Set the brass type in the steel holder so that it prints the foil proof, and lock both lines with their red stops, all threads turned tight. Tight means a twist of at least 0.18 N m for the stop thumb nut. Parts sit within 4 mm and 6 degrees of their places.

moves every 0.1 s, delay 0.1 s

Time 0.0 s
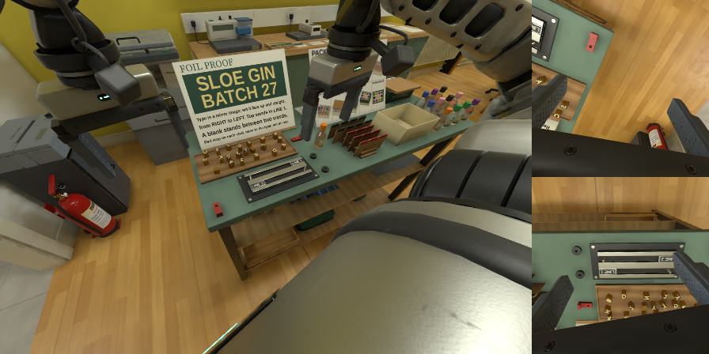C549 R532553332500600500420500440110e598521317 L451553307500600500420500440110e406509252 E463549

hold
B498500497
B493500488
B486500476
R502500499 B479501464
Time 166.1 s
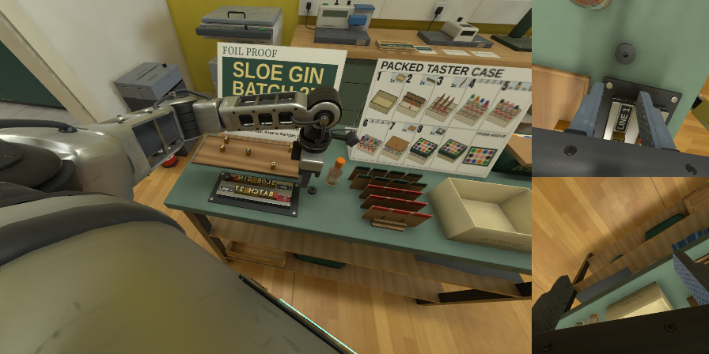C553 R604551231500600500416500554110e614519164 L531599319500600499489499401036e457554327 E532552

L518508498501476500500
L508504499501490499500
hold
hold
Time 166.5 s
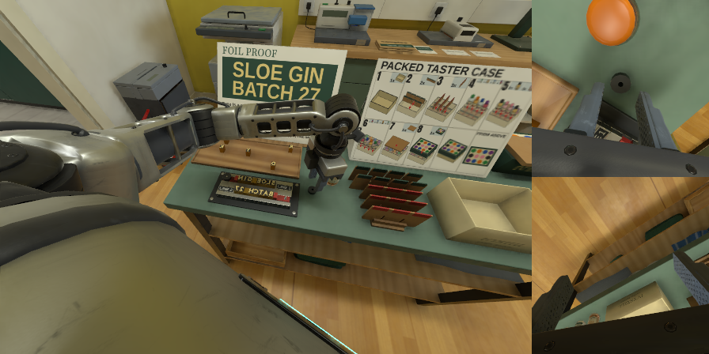C553 R604551231500600500416500554110e614519164 L537602318500600500519500402036e466557325 E531552

L499506500500491500500
L499512500500482500500
L500511500500487500500
L500508500
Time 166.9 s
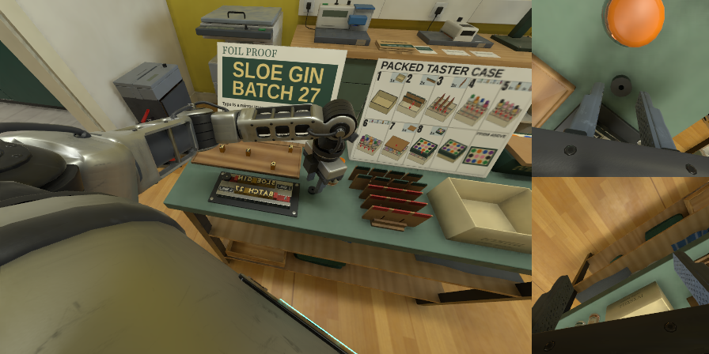C553 R604551231500600500416500554110e614519164 L537605319500600500534500406036e465558325 E531552

L500510500
L500513500
L500512500
L500509500
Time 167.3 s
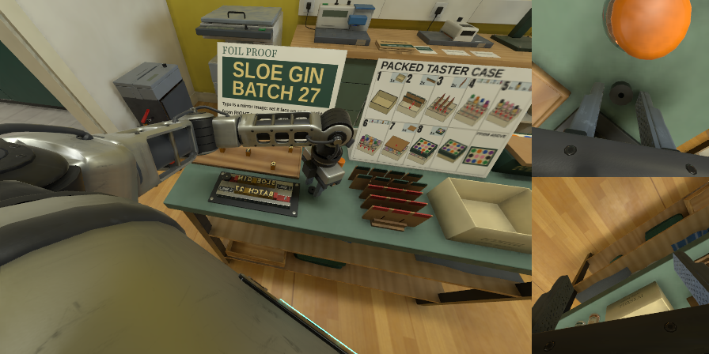C553 R604551231500600500416500554110e614519164 L537610318500600500535500406036e465560324 E531552

L500505500
hold
hold
L500500500500500500464
hold
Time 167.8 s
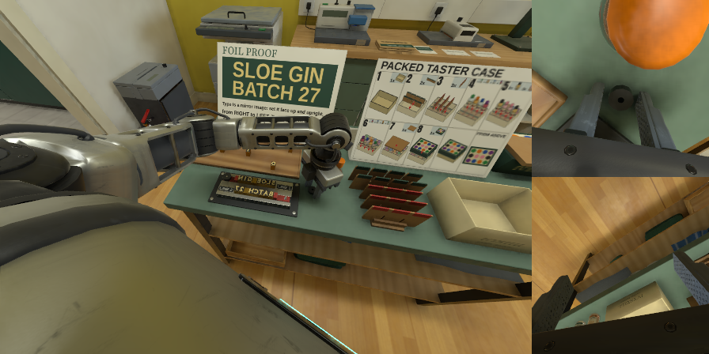C553 R604551231500600500416500554110e614519164 L537611318500600500535500406036e465561323 E531552

hold
hold
L500498500
L500492500
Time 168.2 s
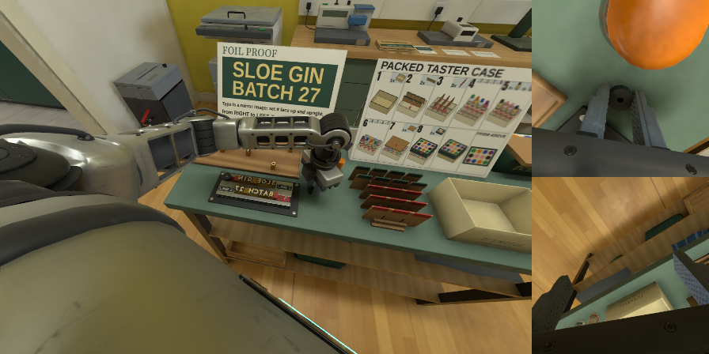C553 R604551231500600500416500554110e614519164 L537611318500600500535500406024e465561323 E531552

L500484500
L500480500
L499478499500498500500
L496480498500489500500
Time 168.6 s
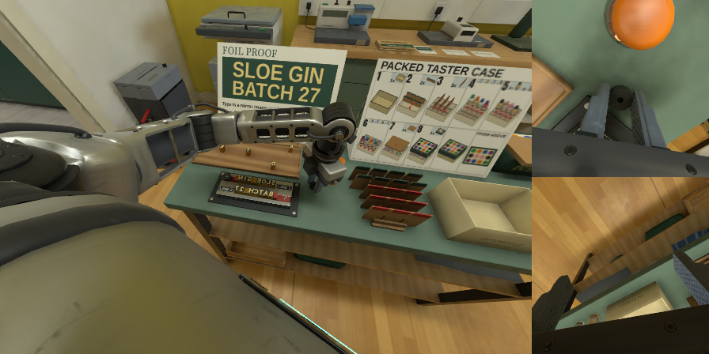C553 R604551231500600500416500554110e614519164 L537604318500600500535500407024e465559324 E531552

L491485496499477500500e494494503
L487490494499463500500e489493504
L483495491500453500500e485492505
L480498490500449501500e483498502
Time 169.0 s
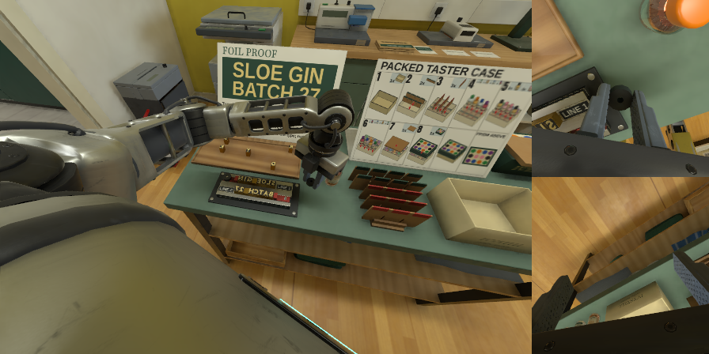C553 R604551231500600500416500554110e614519164 L532599316501600500571499430024e462556326 E531552

L480500490499447501500e482497502
L480500491499447500500e481498501
L481500491500447500500
L481501490500447500500e483503498
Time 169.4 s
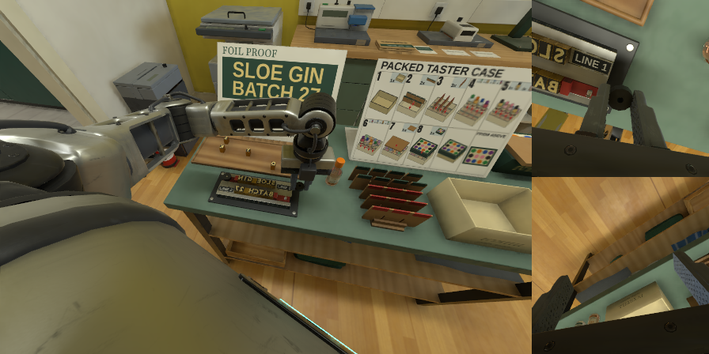C553 R604551231500600500416500554110e614519164 L523598312501600500600499502024e454555327 E531552

L481502491500449500500e483499499
L484504493499459500500e486501498
L489506495499470501500
L495504497500484501500
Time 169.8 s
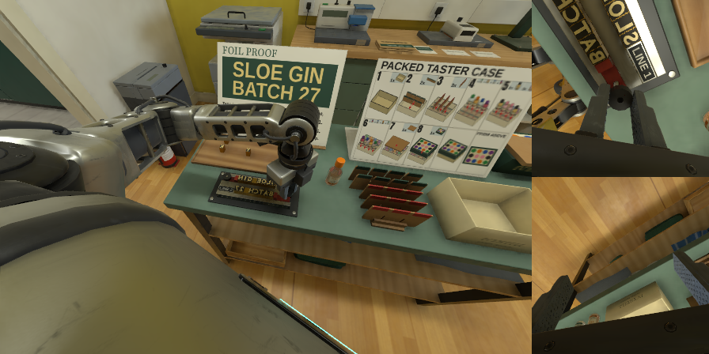C553 R604551231500600500416500554110e614519164 L516599309501600500576499565024e447556326 E531552

L499501499500495500500
hold
hold
L500503500
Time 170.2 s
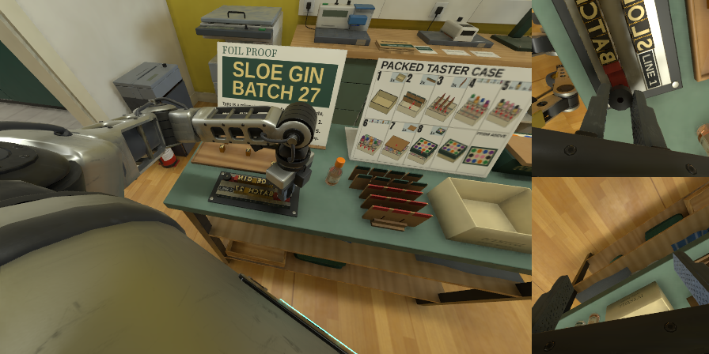C553 R604551231500600500416500554110e614519164 L515600308500600500570500572024e446557326 E531552

L500506500
L500507500
L500506500
L500506500
